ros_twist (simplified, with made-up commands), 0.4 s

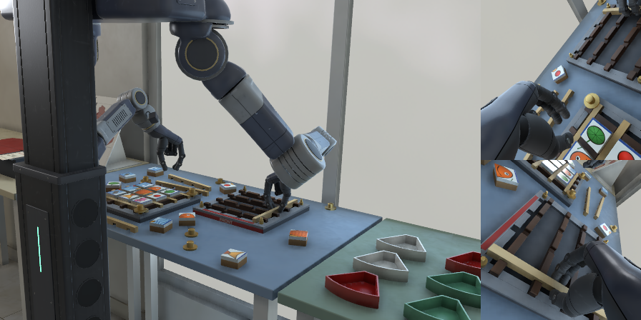R 471 -164 34, -2 1 -100, 2 100 1, 12, tips 15 34 124, 24 60 126, 7 61 125, -11 43 56, -22 42 51. L 390 183 113, 0 0 -100, -92 39 0, 19, tips 14 -29 125, 24 -64 126, 7 -64 126, -10 -41 66, -21 -39 59. Base. Camera -691 -883 491, 78 58 -23, 60 -80 2

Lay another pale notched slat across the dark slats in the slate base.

right_twist: {linear: {x: 0.000, y: 0.001, z: 0.085}, angular: {x: -0.02, y: -0.03, z: 0.00}}
right_gripper: {position: 0.019}
right_thumb: {thumb_x: 0.000, thumb_y: 0.000, thumb_z: 0.000}
right_index: {index_x: 0.000, index_y: 0.004, index_z: 0.000}
right_middle: {middle_x: 0.000, middle_y: 0.004, middle_z: 0.000}
right_ring: {ring_x: -0.001, ring_y: -0.001, ring_z: 0.010}
right_little: {little_x: -0.001, little_y: -0.002, little_z: 0.008}
left_twist: {linear: {x: 0.183, y: 0.094, z: -0.067}, angular: {x: 0.01, y: -0.01, z: 0.83}}
left_gripper: {position: 0.019}
left_thumb: {thumb_x: 0.000, thumb_y: 0.000, thumb_z: 0.000}
left_index: {index_x: 0.000, index_y: 0.000, index_z: 0.000}
left_middle: {middle_x: 0.000, middle_y: 0.000, middle_z: 0.000}
left_ring: {ring_x: 0.000, ring_y: 0.000, ring_z: 0.000}
left_little: {little_x: 0.000, little_y: 0.000, little_z: 0.000}
cmd_vel: {linear: {x: 0.000, y: 0.000}, angular: {z: 0.000}}
